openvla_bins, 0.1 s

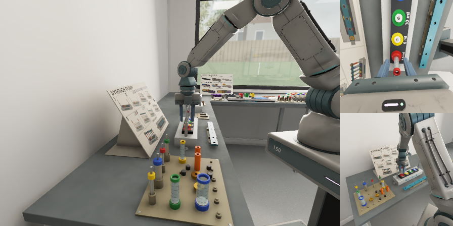R 80 27 760, 2 97 26, 100 -1 -3, 39. Camera 338, -1 -96 -26

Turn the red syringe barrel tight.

128 134 130 127 99 121 90
